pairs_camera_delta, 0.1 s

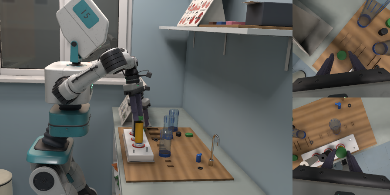R -38 93 1527, 15 98 13, -38 18 -91, 44. L -25 151 1894, 13 88 45, 82 16 -55, 60. Base. Camera 619, 5 -98 -22

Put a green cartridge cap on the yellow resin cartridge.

R: position x=+0 y=+3 z=+1 grip=-9 | L: position x=+0 y=+0 z=+0 | base forward=+0 left=+0 turn_left=+0.0
